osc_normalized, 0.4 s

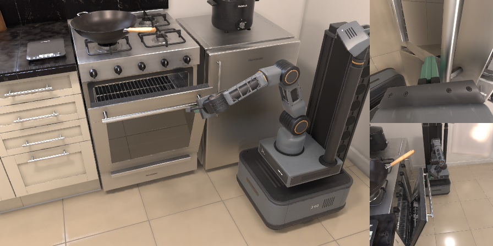R 535 -119 672, 20 -78 -59, 16 -57 81, 0. Camera 1045 1204 1584, -26 -78 -57, -95 32 -1

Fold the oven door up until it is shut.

[-0.008, -0.563, 0.189, 0.103, 0.017, -0.006, 1.00]
